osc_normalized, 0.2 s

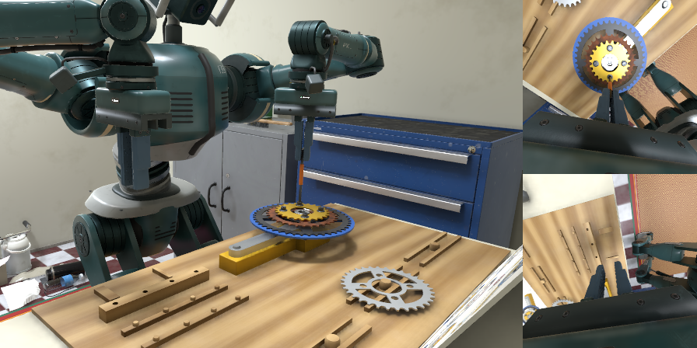R 354 -317 168, 0 0 -100, -100 1 0, 19. L 390 22 167, 0 0 -100, -86 -52 0, 4. Base. Camera 875 -647 321, -64 73 -23, 75 67 4

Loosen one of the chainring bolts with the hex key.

[0.000, 0.000, 0.000, 0.000, 0.000, 0.000, 0.66, -0.002, -0.002, 0.000, 0.001, -0.001, 0.683, 0.99, 0.000, 0.000, 0.000]
